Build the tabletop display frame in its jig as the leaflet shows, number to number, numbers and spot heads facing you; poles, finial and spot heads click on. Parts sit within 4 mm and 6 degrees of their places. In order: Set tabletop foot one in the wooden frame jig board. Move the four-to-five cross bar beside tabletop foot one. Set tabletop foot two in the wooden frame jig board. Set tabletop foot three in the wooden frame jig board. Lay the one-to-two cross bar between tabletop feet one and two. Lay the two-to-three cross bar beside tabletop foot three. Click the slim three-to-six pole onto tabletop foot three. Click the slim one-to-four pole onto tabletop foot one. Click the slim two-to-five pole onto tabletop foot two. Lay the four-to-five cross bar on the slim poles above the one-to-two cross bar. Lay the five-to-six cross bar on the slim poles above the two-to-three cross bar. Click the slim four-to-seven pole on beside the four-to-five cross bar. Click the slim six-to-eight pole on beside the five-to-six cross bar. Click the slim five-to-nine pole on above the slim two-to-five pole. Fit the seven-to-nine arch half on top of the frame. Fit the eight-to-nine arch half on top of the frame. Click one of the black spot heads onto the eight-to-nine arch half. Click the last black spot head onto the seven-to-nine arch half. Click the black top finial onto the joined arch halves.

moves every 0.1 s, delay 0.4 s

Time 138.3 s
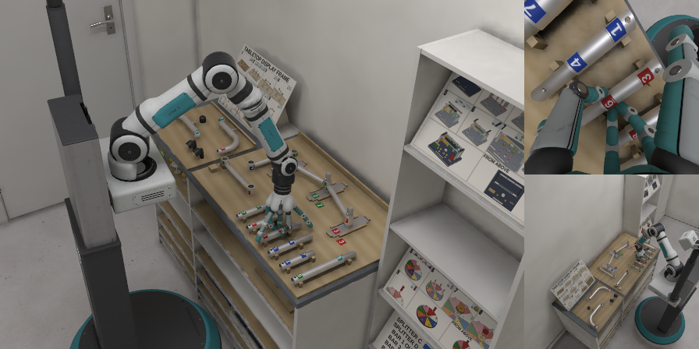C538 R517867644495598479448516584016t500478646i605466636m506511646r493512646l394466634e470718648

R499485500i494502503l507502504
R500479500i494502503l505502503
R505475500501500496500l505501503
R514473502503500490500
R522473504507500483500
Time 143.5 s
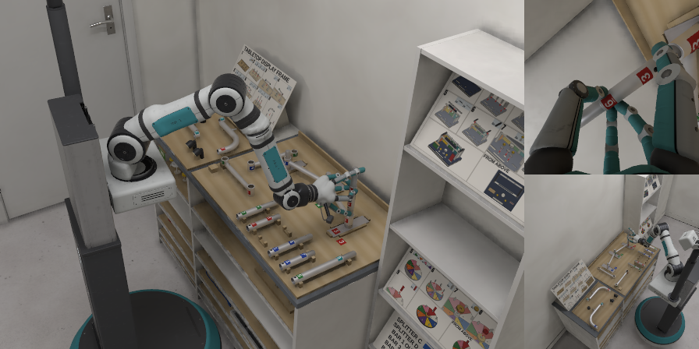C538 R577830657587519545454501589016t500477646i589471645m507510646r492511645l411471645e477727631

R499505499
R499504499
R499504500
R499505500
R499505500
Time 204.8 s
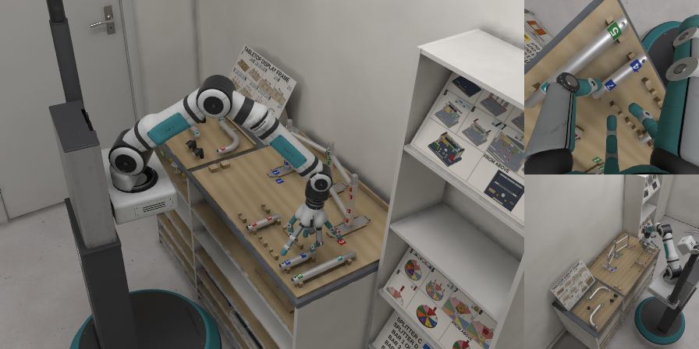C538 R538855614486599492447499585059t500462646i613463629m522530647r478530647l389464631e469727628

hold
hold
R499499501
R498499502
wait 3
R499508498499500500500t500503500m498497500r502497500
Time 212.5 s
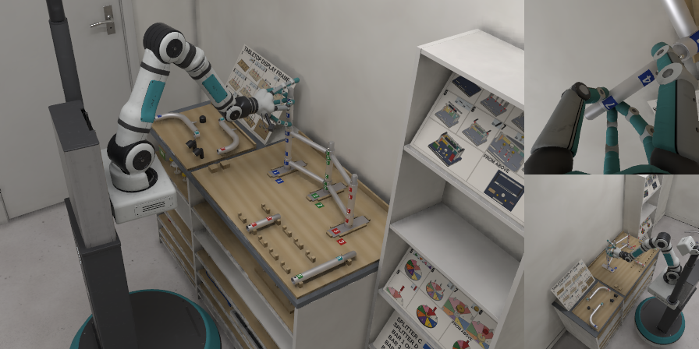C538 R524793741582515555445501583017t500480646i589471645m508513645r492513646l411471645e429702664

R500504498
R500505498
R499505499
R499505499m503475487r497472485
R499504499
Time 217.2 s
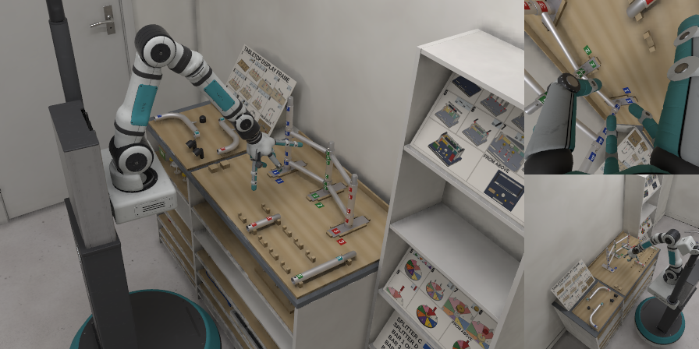C538 R511830689543588520445508583059t500463647i613463629m522530646r478530646l388463629e425697648

R499532454487503526500
R498531461490503522500
R497527471493502516500
R497521483496501509500
R497515493
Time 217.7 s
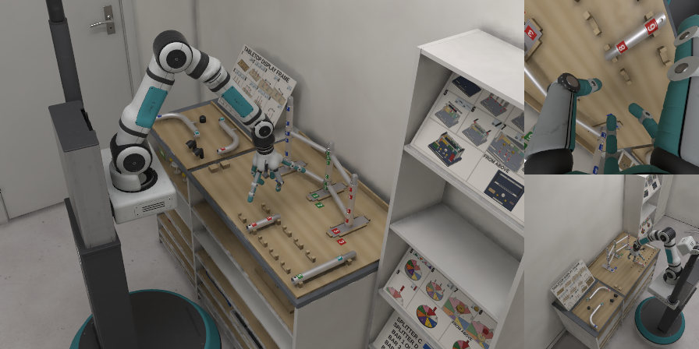C538 R510844670506600500445504584059t500463647i613463629m522530646r478530646l388463629e444706650

R498507498
hold
hold
hold
hold
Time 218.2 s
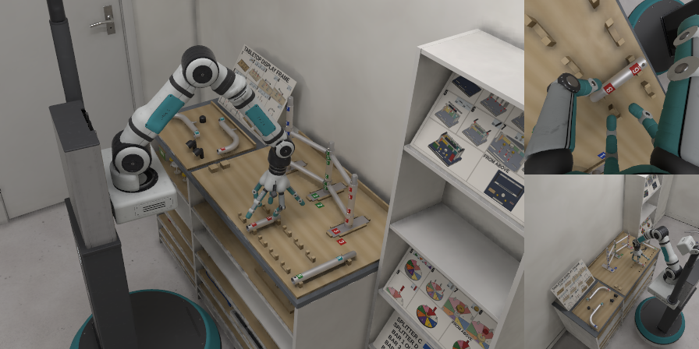C538 R508856659485599491447500585059t500463647i613463629m522530646r478530646l388463629e456714650

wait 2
R499510500501501499500t500503500m499498500r501498500
R499521500t500506500m498496500r503496500
R498524499500500499500
R498519498t500506500m497496500r503496500
R497513498t500506500m497497500r503496500
R497509499t500506500m497497500r503496500
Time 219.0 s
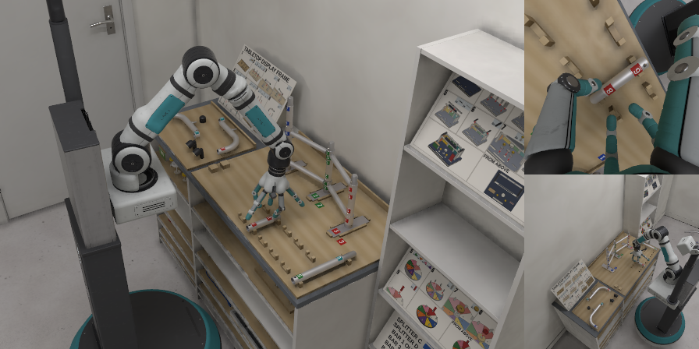C538 R509857660486599491447500585058t500463647i613463629m522530646r478530646l388463629e456715650

Rt500506500m497496500r503496500
Rt500506500r503496500
R500499499t500506500m497496500r503496500
Rt500500499m497496500r503496500
Rm497496500r503496500
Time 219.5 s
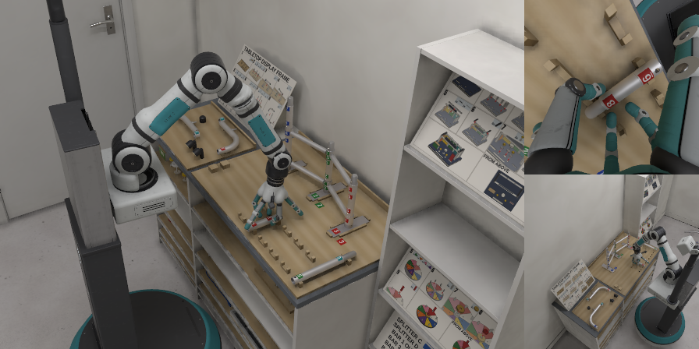C538 R508867659487599491447501585043t500473647i613463629m518525646r482524647l388463629e461720651

Rt500499499m497496500r503496500
Rm497496500r503496500
Rm497496500r503496500
Rm497496500r503496500
Rm497496500r503496500
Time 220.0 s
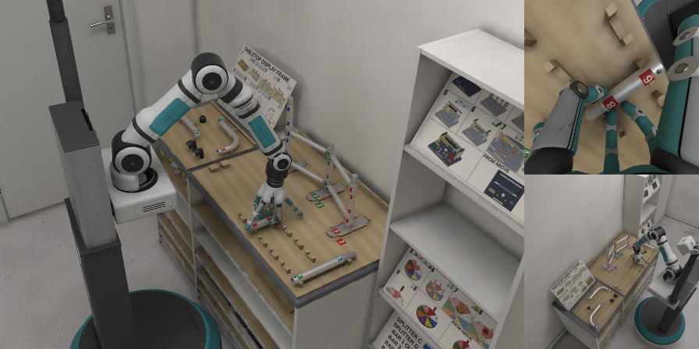C538 R508867659487599491447501585032t500476647i613463629m514520647r486519647l388463629e462720651

Rm497496500r501499500
Rm497496500
Rm499499500r502498499
Rt500514493i498501502m494491493r508488492l502501502
R499498499t500526485i494502505m487482485r515480485l505502505
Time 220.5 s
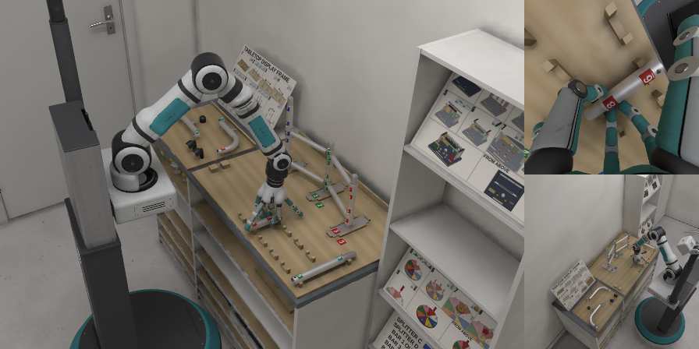C538 R508867659487599491447501585023t500475647i613463629m510514647r490514648l388463629e462720651

R499494499t500533477m483476478r517475479l506502505
R500488499i494502505m485477480l506502505
R500482499i494502505m486477481r514476481l506502505
R500478499i494502505m487477481r513476481l506502505
R503476499500500496500i494502504m487476481l506502505
R509475499501500492500i494502504
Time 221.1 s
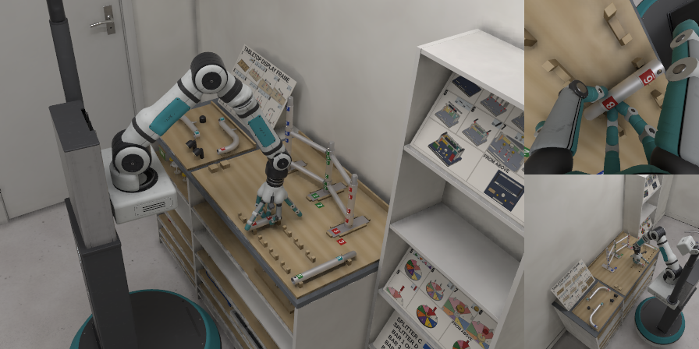C538 R508866659487599491447501585016t500478646i608465633m506512645r494512645l392465634e460718651

R518471498501500485500i494502504
R526466497502500479500i493502504m488476481r512475481
R531462497504500474500i493502504
R534461496505500472500
R535461496507500471500i495502502
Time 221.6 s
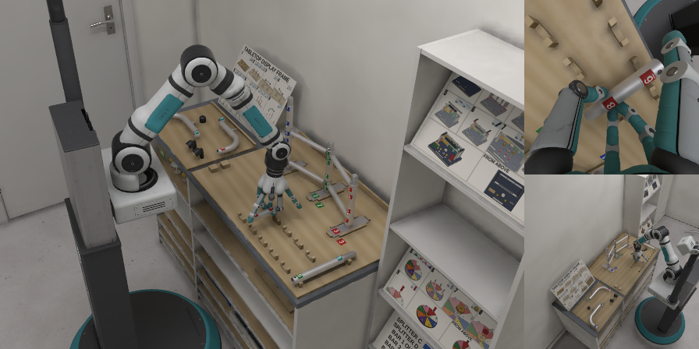C538 R510855659493599492447503585016t500478645i600468639m506512645r494512646l399467640e453712649

R533464496509500473500
R522476497508500482500
R511488499505500491500m489475481r511474481
R506493498502500495500
R505493496501500495500
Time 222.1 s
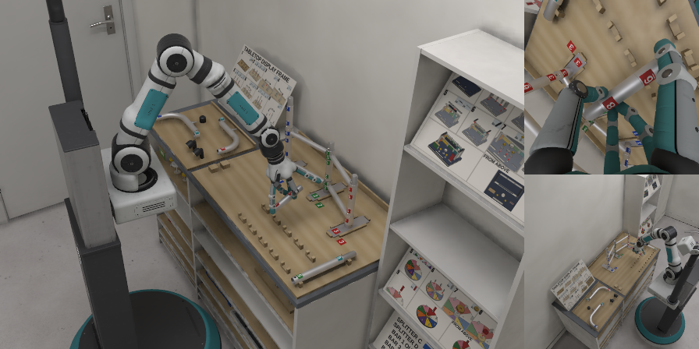C538 R528835658539592500453519586016t500478645i592470644m507512645r494512646l400468640e438702644

R505493496502500495500
R505493498503500496500
R504493500503500496500
R504494500503499497500m490474481r510474481
R504494499503499497500
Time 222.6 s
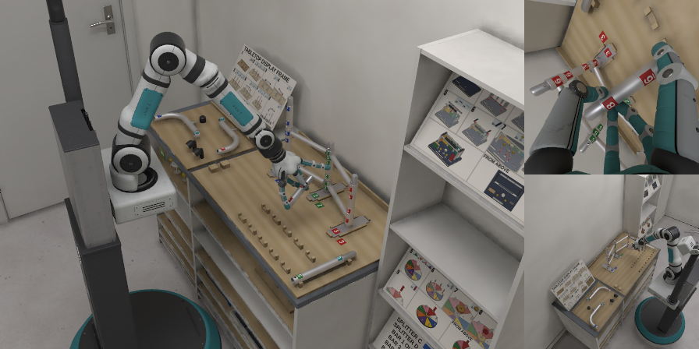C538 R536828658556582508457521588016t500478645i589471645m507511645r494511646l400468640e434700642

R505493498503499496500
R505493498503499496500
R505493498503500496500
R505492498503500496500m491474481r509474481
R516482497508498490500
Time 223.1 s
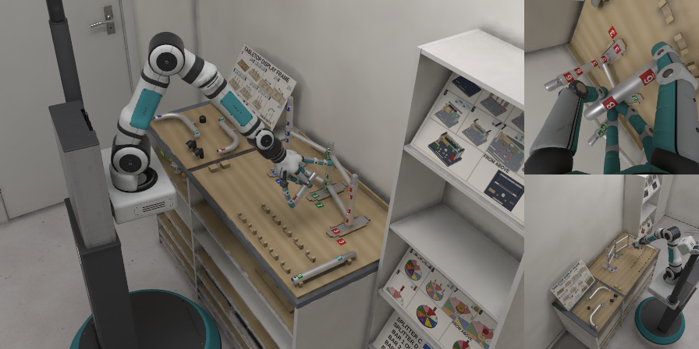C538 R540824658563577512458520589016t500478645i589471645m507511645r494511645l400468640e433699641

R529469495514496482500
R537462494519494479500
R540459494520493479500r508474481
R541458494520491481500
R542458495518489482500
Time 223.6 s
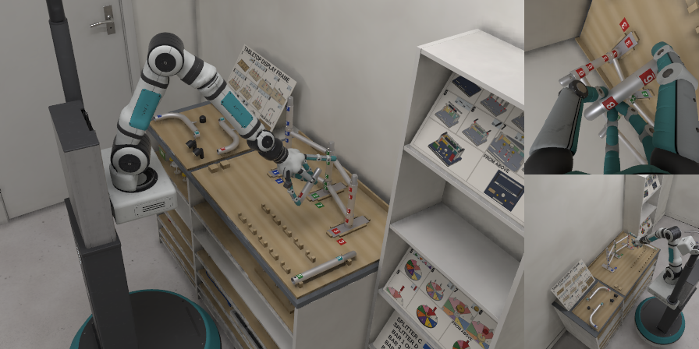C538 R544819657570569519459517590016t500478645i589471645m507511645r494511645l400468640e434699639

R538465495514489485500m492474481r507474482
R533473495510491488500
R521487497505494492500
R510501499502498496500
R502505500
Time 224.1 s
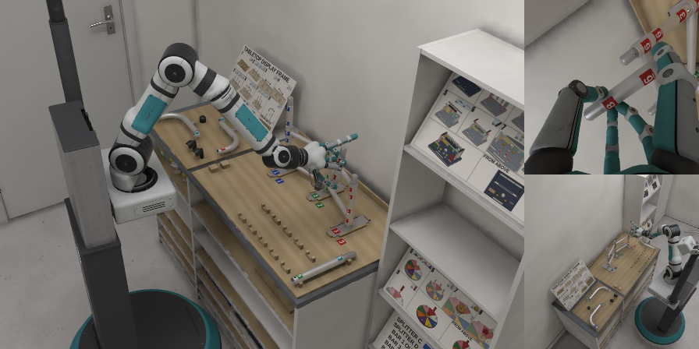C538 R569795656582527551447501585016t500478645i589471645m507511645r494511645l400468640e447707631

R500502500
Rm493474482r506474483
hold
hold
R499501501500497500500
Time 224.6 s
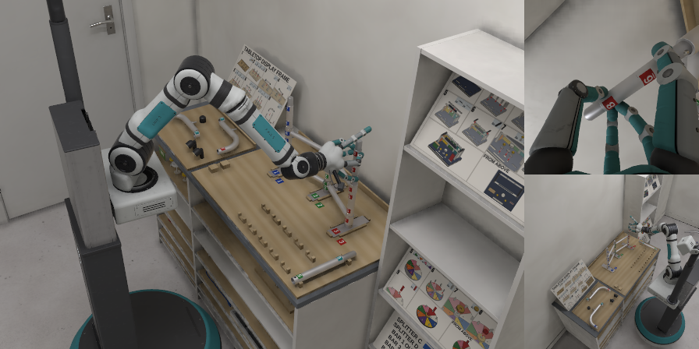C538 R577791656580515558441500581016t500477645i589471645m507511645r493511645l400468640e453711629

R499502502501494499500
R500504501501495499500
R499504500r505474483
R499504500500499500500
R499504500
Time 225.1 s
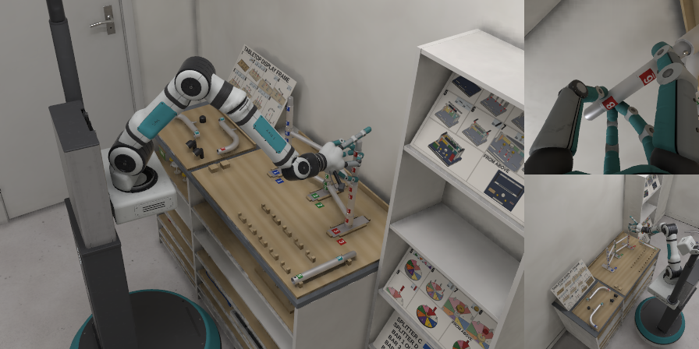C538 R577792656578515560439500579016t500477645i589471645m507511645r493511645l400468640e454712629

R499505500
R499505500
R499505500m494474483r504474484
R499505500
R498505500
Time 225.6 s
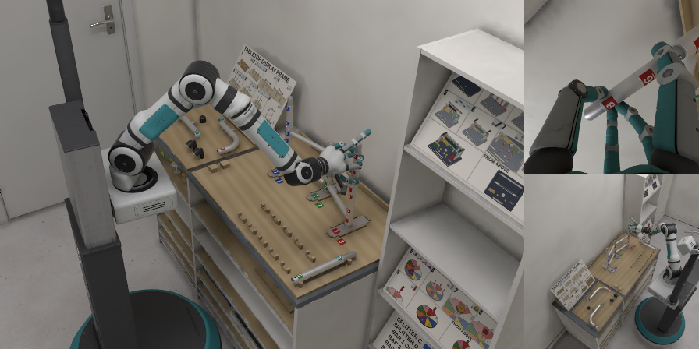C538 R577795656576514563436500577016t500477645i589471645m507511645r493511645l400468640e457714628

R498504500
R499504500
R499505500
R499505500
R499505500t501532477m495474483r503474484
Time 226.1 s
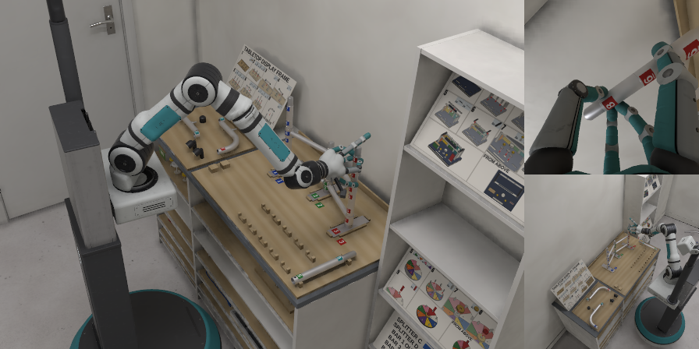C538 R577798656576514563436500577016t500477646i589471645m507511645r493511646l400468640e459716627

R499504500
R499504500
R499504500
R498506500
R499508500m497474483r503474484
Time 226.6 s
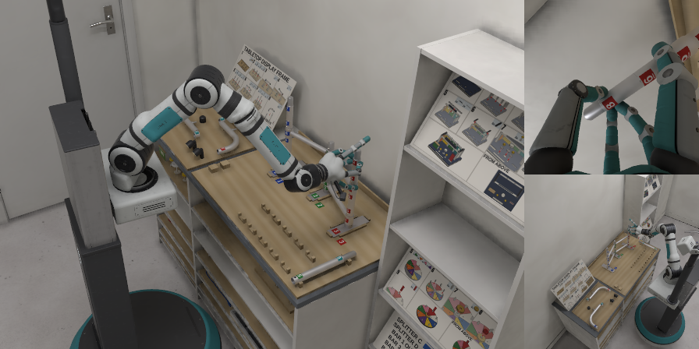C538 R577801656576515563436499577016t500477645i589471645m507511645r493511646l400468640e460717627

R499509500
R499499500500500500500
R499499500500500501500
hold
hold
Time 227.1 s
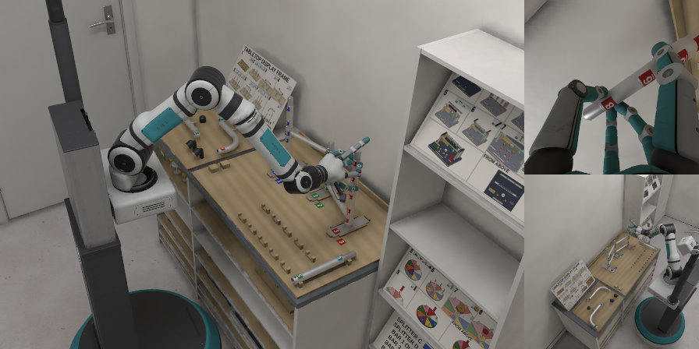C538 R577802656576513563436500577016t500477646i589471645m506511645r492511646l400468640e462719627

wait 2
R499500499500500502500t500524485m498481489r502481490
Rt500508497m500494498r500494498
Rt500499500m500501500r500501500
hold
R497499498t500500499m501500499r499500499
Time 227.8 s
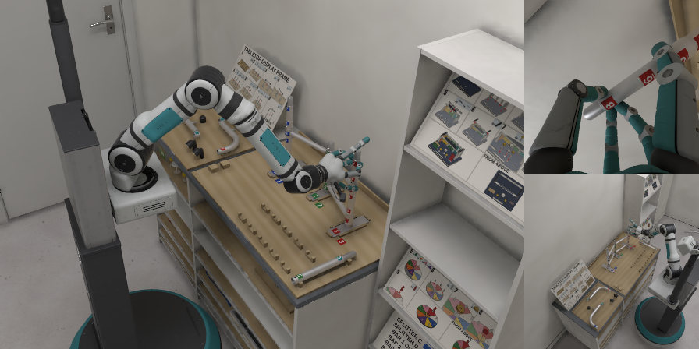C538 R577802657576514563436500577016t500477646i589471645m507510645r492511646l400468640e461718627

R495498496t500500499m501500499r499500499
R489497492t500497500i502499499m503502500r497502500l499500499
R484496487499501500500t500492500i510497495m508509501r493508500l495498496
R478499479496505503500t500489501i516495491m511513502r490513501l491497493
R475504473491509505500t500488500m511514501r490514500l491497493
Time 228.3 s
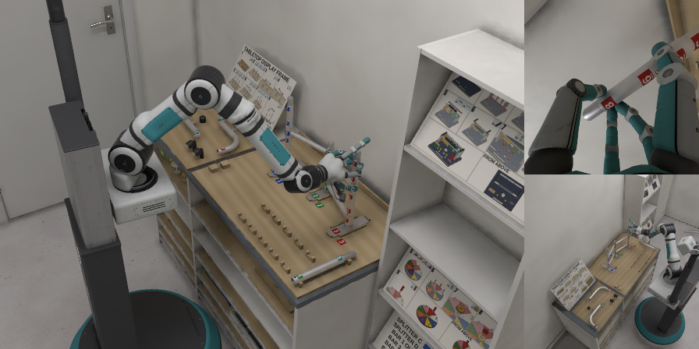C538 R577802656576515563436499577021t500474646i589471645m507513645r492513646l400468640e461718627

R477509470485513508500t500490501i512496491m509512501r492512501l492497493
R481514469480516510500t500495500i509497492l495498495
R484518471477515512500t500499500i507497494l496499496
R487520472477514514500t500501500i505498496
R488521474477512516500t500502500r499501500
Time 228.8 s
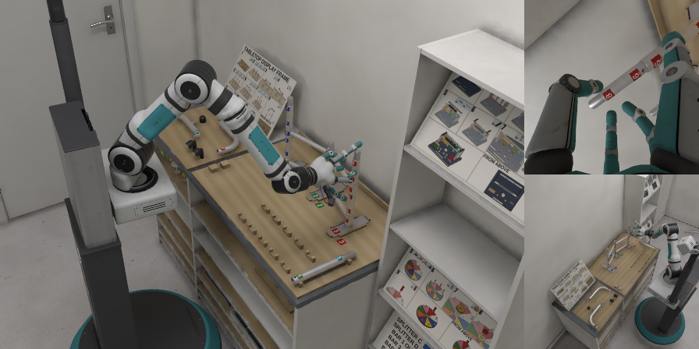C538 R567803645581525554444504583050t500462646i604467637m518525646r482525646l392465634e450709626

R489523476477510518500t500503500
R491525478479509521500
R492524480481508521500
R495516484486506514500
R498508490493503508500
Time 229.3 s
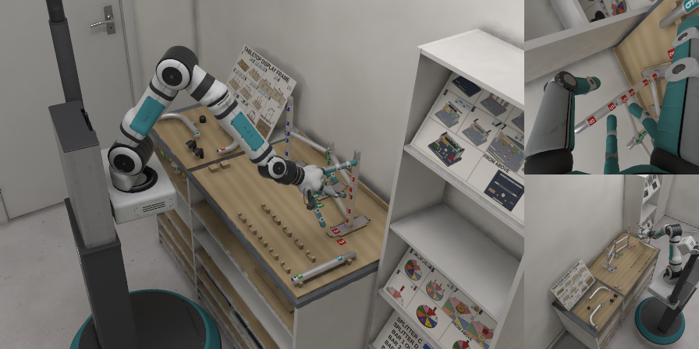C538 R560813630581555520461526588060t500460647i613463629m522530647r478530647l391465633e442704629

R499504496497501506500
R498504499499500506500
R498504499499500505500
R498504497499500505500
R498504496498501505500
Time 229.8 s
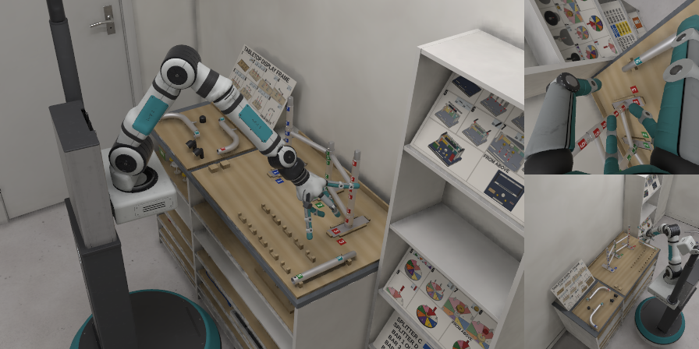C538 R557824620563577492461540583059t500462646i613463629m522531647r478531647l391465633e444705632

R499503496498501504500
R499504497498501504500
R498504496498501504500
R498504496497501504500
R498503496498501504500
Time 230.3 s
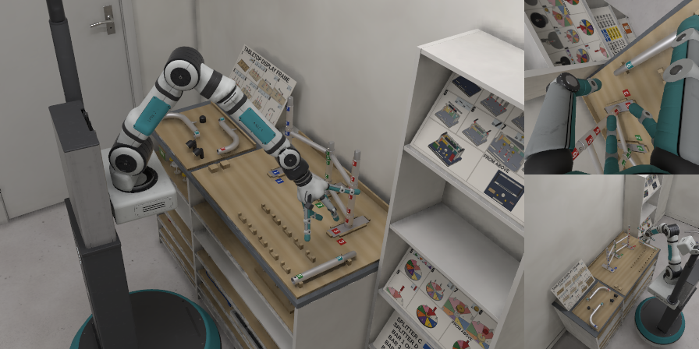C538 R556827619555583489458539582059t500462646i613463629m522531647r478531647l391465633e447706632

R497509493497501509500
R495521486495503518500
R494531481495504526500
R493536478497505529500
R492536478500504526500
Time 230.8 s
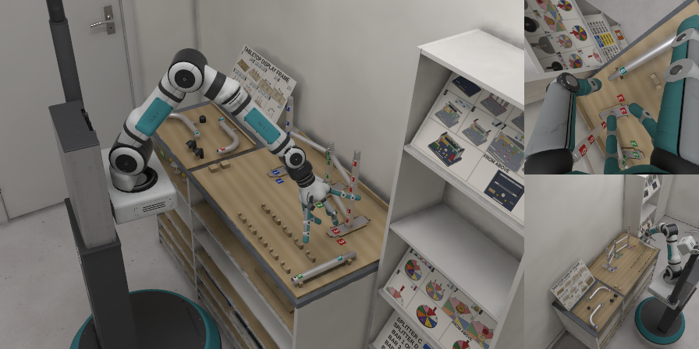C538 R555830617549586484457539581059t500462646i613463629m522531647r478531647l391465633e449708632

R493533481502503521500
R494526486502503514500
R496520492
R497512496500500501500
R498505499500500500500
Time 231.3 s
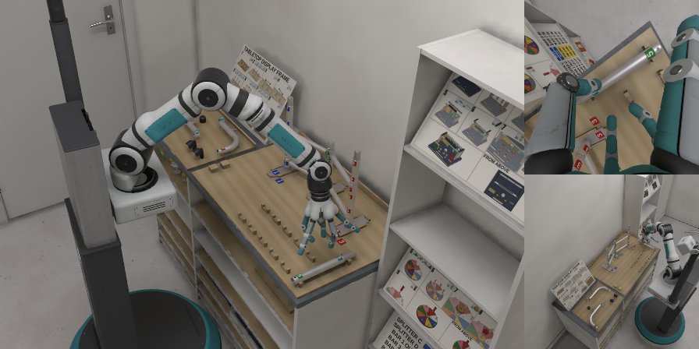C538 R551848606503597477447521582059t500462646i612463629m522531647r478531647l391465633e470727628

hold
hold
hold
hold
hold
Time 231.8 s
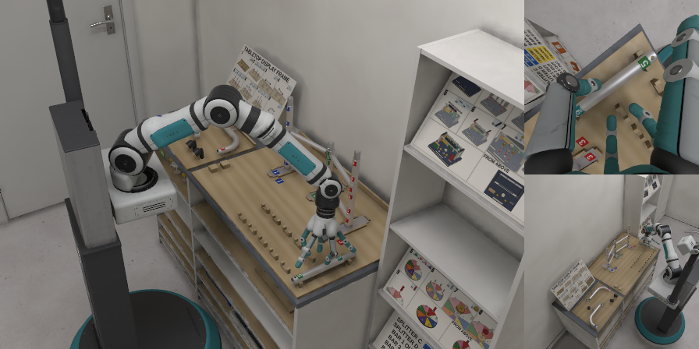C538 R549856603494598479448515584059t500462646i612463629m522531647r478531647l391465633e473733627

hold
R499498500
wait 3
R499510498t500503500m498497500r502497500
R499519496500500499500t500504500m497496500r503496500
R499522495t500504500m497496500r503496500
R499518496t500504500m497495500r503496500
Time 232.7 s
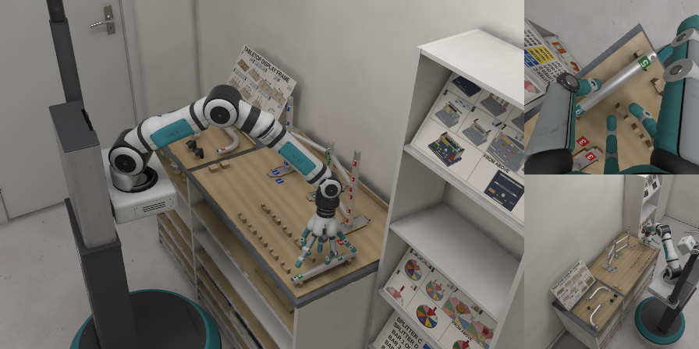C538 R549856603494598479448515584059t500462646i612463629m522531647r478531647l391465633e473733627

R498514497t500504500m497495500r503496500
R498509498t500504500m497495500r503496500
Rt500504500m496496500r503496500
R499500500t500504500m496496500r503496500
Rt500504500m496495500r503496500
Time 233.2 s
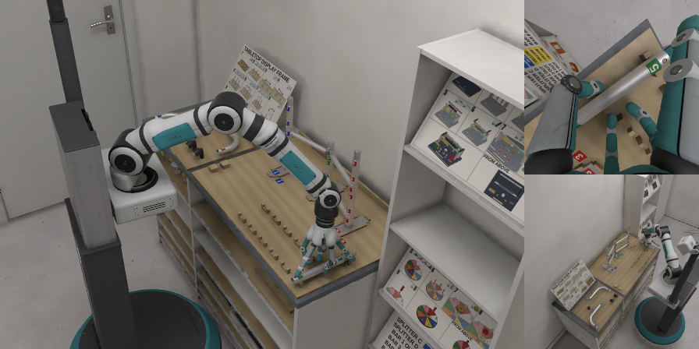C538 R549866601494598479448515584048t500467646i612463629m519526647r481526647l391465633e476738625

Rt500504500m497495500r503496500
Rt500504501m497495500r503496500
Rt500504501m497495500r503496500
Rt500505500m496495500r503495500
Rt500500499m496495499r503495499
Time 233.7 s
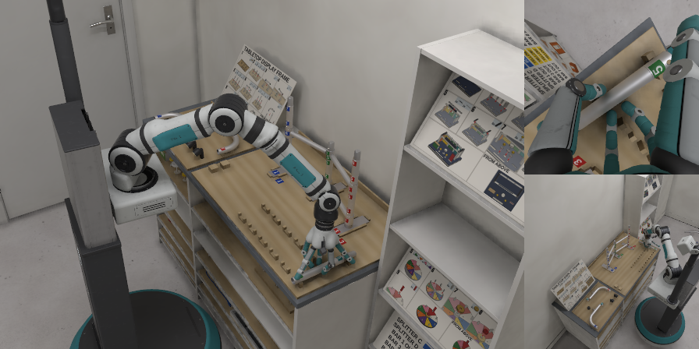C538 R549867601494598479448515584034t500474646i612463629m514519647r485520647l391465633e477739625

Rt500500499m499498499r503495500
Rt500502499m499498499r501499500
Rt500516492i499501501m493490493r506492494l497499498
Rt500528484i496501503m486481486r512483486l501500500
Rt500535475i493502506m482474478r517476479l504501503
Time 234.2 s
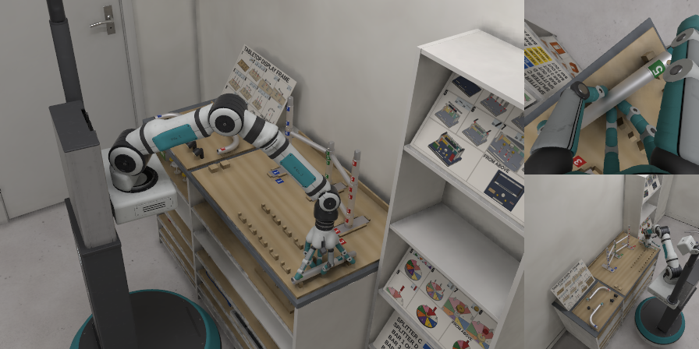C538 R549867601494598479448515584024t500476647i612463629m510514648r489515647l391465633e477739625

Rt500534476i494502505m484475479r514477481l506502505
R499498500i494502505m486475480r512477483l506502505
R499494500i494502505r511477483l506502505
R499488501i494502504l506502504
R499481501i494502504m487474480r510477483l506502504
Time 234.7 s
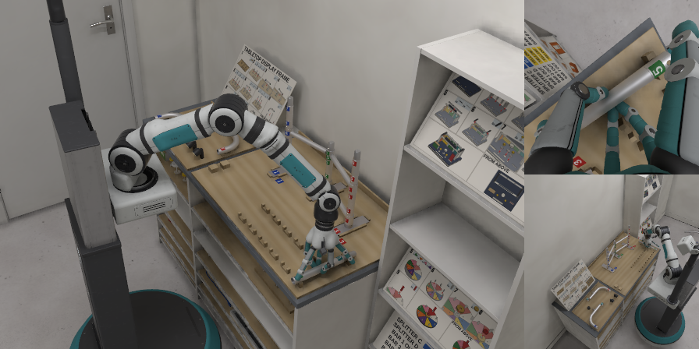C538 R549867600494598479448515584017t500479646i607465634m507513646r494513645l393465635e477739625

R499475501500500499500
R498468507500499496500i494502503m488474480l505502503
R496462517501499492500
R495455527502499488500i494502503r509476483l504502502
R494451534502499484500i494502503m488473480l504501502
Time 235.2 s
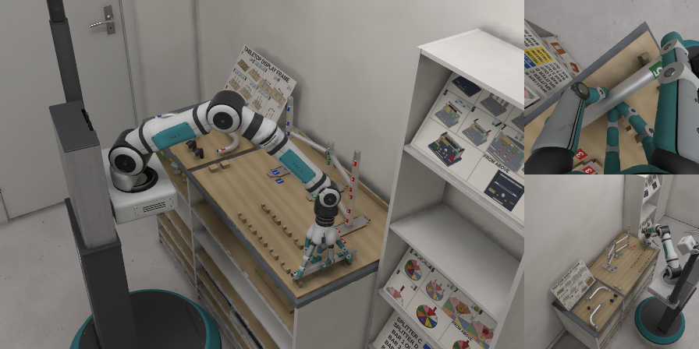C538 R549862601495598479448515584017t500479646i599468640m507513646r493513645l401468640e475736625

R494450537503499481500
R494450537505499479500m489473480r509476483l504501502
R493451536507499478500
R493451537508500477500
R494451536509500476500
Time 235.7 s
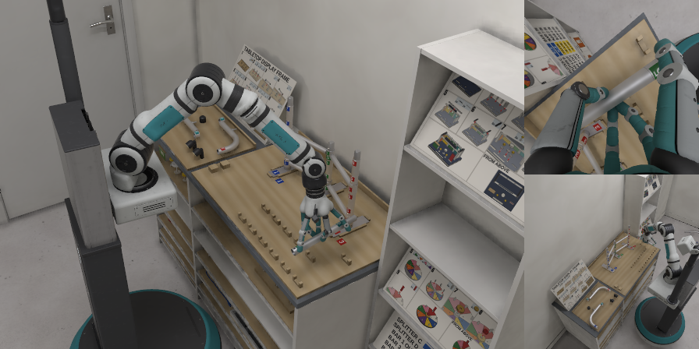C538 R548840613516597481450524583017t500479646i591470644m507512646r493513645l407470643e461718631

R495453536510500477500m490473480r508476483
R496464530509499481500t500521484m486483483r513485485
R498475525508499485500t500514489m486487486r513489488l501500500
R500480522507499488500t500486509i523493484m502509506r497510507l477493484
R500487515504499493500t500489509m500505506r499507507
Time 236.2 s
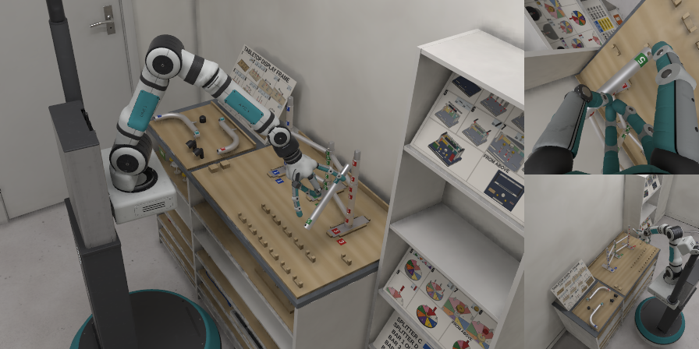C538 R546813633555583494462531587000t500495638i589471645m506502641r493503640l410471645e433699636

Rt500493508r500506506
R500500501t500501503m498499502r502500502
Rt500506500m496495502r504496500
Rt500506499m495494501r504495499
Rt500506499r505494501
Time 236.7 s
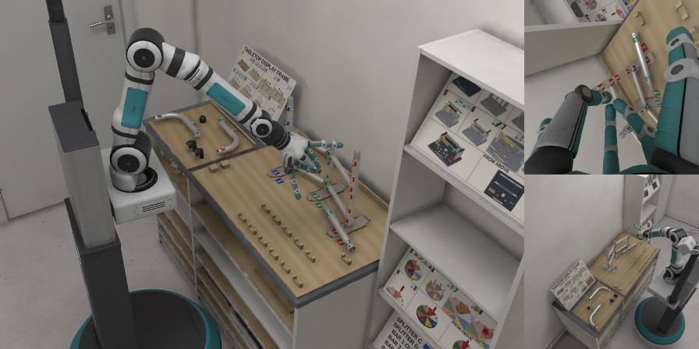C538 R545801645572570504467529590009t500485645i608465633m507508646r492509646l392465633e420695638

R499499499t500505500r505495501
Rt500504500
Rt500506496m492492495r508492495l501500501 B500501500
Rt500510494i496501503m489489493r511489493l506502505 B500509500
Rt500503498i494502505m493495497r507494497 B500522500
